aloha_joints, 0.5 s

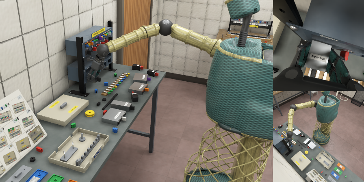R joints 106 11 59 66 -82 -58 53, 1002 28 1000, 38 1 -93, 2 -100 0, 54. Torso joints 671. Base. Camera 83 1638 1851, 30 -83 -46, -93 -36 4
[1.847, 0.186, 1.034, 1.145, -1.426, -1.016, 0.931, 0.48, 0.671, 0.000, 0.000, 0.000]

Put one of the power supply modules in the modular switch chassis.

[1.845, 0.181, 1.031, 1.134, -1.422, -1.013, 0.925, 0.59, 0.672, 0.000, 0.000, 0.000]
